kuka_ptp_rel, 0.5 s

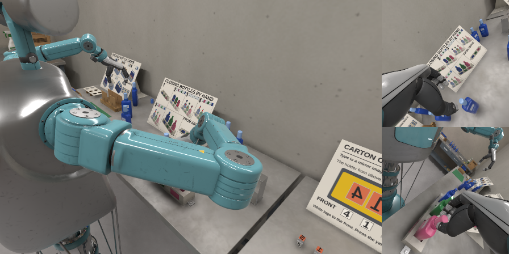R joints 77 59 -88 113 104 -54 -46, 377 -174 172, 0 0 -100, 0 100 0, 15, tips 16 33 124, 22 64 125, 4 63 125. L joints 63 81 -48 113 81 -67 17, 450 380 307, 0 -1 -100, -97 26 0, 48, tips 15 -15 124, 21 -78 125, 4 -78 125. Torso joints 437. Base. Camera -94 -653 708, 63 59 -50, 70 -71 5

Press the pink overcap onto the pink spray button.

R: PTP_REL {A1 -0.76, A2 -0.20, A3 -0.18, A4 -0.59, A5 -0.26, A6 0.49, A7 -0.65}
R: GRIP(0.1)
L: PTP_REL {A1 0.08, A2 -0.24, A3 0.00, A4 -0.20, A5 -0.07, A6 -0.16, A7 -0.05}
L: GRIP(48.2)
